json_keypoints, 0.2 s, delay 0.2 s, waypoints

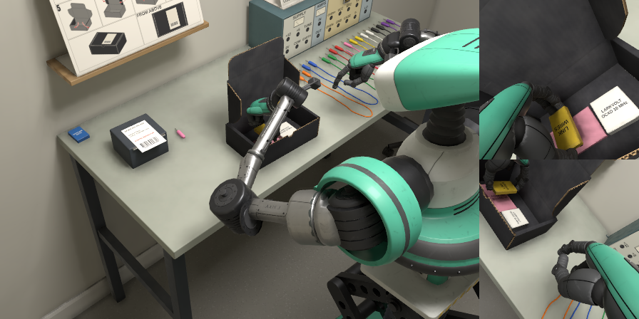R 460 -264 982, 0 -1 -100, 91 42 -1, 0, tips 33 78 94, 29 109 121, 5 40 64, -10 37 59, -22 37 54. L 546 4 910, 0 0 -100, -100 0 0, 58, tips 15 -11 125, 24 -84 126, 6 -83 125, -10 -43 56, -22 -42 50. Base. Camera -300 767 1862, 57 -45 -68, -62 -78 0
{"right": {"points": [460.3, -263.0, 1101.5, 450.7, -267.9, 981.6, 468.8, -259.4, 981.5], "thumb": [32.7, 77.8, 94.4], "index": [28.9, 109.5, 121.4], "middle": [5.4, 40.1, 64.3], "ring": [-9.8, 37.4, 59.1], "little": [-22.1, 37.3, 54.5]}, "left": {"points": [546.7, 3.7, 1030.2, 507.7, 3.6, 910.3, 585.2, 3.7, 910.2], "thumb": [15.2, -10.8, 124.5], "index": [23.6, -83.5, 125.5], "middle": [6.0, -83.1, 125.3], "ring": [-10.0, -43.0, 55.7], "little": [-21.7, -41.5, 50.5]}, "base": [0.0, 0.0, 0.000]}

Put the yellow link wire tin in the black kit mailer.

{"right": {"points": [459.6, -262.2, 1101.9, 450.0, -267.1, 982.0, 468.1, -258.6, 981.9], "index": [29.0, 109.6, 121.3], "middle": [5.3, 40.8, 64.2], "ring": [-9.9, 37.4, 58.9], "little": [-22.0, 37.4, 55.3]}, "left": {"points": [545.9, 4.6, 994.3, 514.2, 4.3, 874.2, 578.0, 4.4, 874.4], "thumb": [15.3, -23.9, 123.5], "index": [23.7, -77.6, 125.3], "middle": [5.9, -77.2, 124.7], "ring": [-10.1, -43.3, 55.6], "little": [-21.0, -40.7, 51.1]}}
